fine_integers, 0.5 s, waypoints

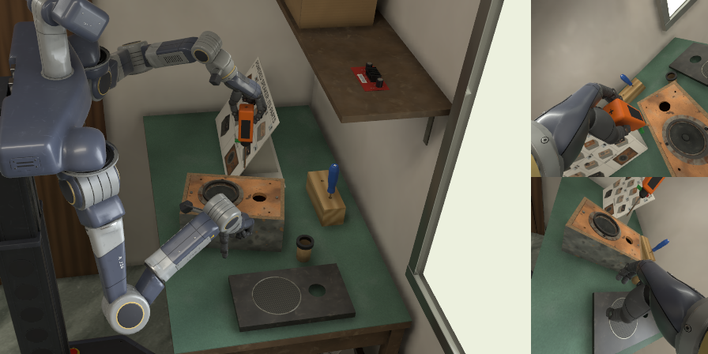R 409 -102 183, 0 0 -100, 51 86 0, 60, tips 15 9 124, 24 84 126, 6 85 126, -10 41 66, -21 40 59. L 510 224 355, 0 0 -100, -98 20 -1, 35, tips 16 -21 124, 26 -71 125, 9 -72 125, -10 -43 56, -22 -41 51. Base. Camera 156 -1340 1415, 20 76 -62, 97 -22 6
40908,-10170,18261,-8214,-30289,23,6030,1517,923,12446,2388,8444,12551,628,8464,12550,-1006,4053,6592,-2126,3958,5913,50969,22396,35477,-19816,24374,-103,3513,1566,-2131,12419,2556,-7106,12535,860,-7183,12526,-1006,-4321,5561,-2176,-4144,5089,0,0,0

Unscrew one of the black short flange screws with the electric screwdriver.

40874,-10186,18193,-8217,-30297,15,6090,1523,975,12442,2385,8400,12549,625,8478,12553,-1009,4056,6608,-2097,3960,5911,44245,21628,33677,-19135,24953,-116,2022,2213,-6936,10116,2063,-4471,11608,548,-4702,11390,-1013,-4287,5560,-2136,-4141,5093,79,62,8
